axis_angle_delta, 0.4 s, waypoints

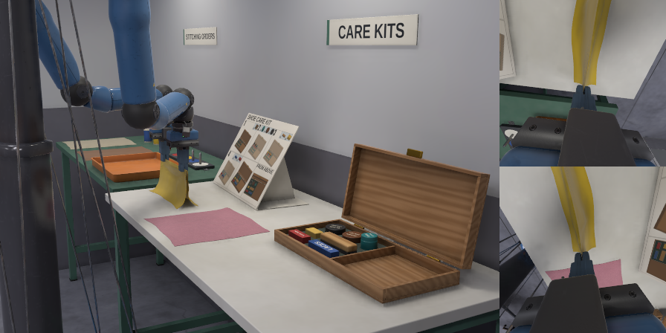R 427 -97 127, 0 1 -100, 84 -54 0, 2. L 535 74 125, 0 0 -100, -84 54 0, 2. Base. Camera -1067 -1305 525, 83 53 -20, 54 -84 0

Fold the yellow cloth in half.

right position: 1.2 -0.7 3.2; rotation: -0.39 -0.91 -0.12 0.5; gripper: 0.4
left position: 1.1 -0.7 3.3; rotation: -0.19 -0.97 -0.12 0.5; gripper: 0.4
base: 0.0 0.0 0.0
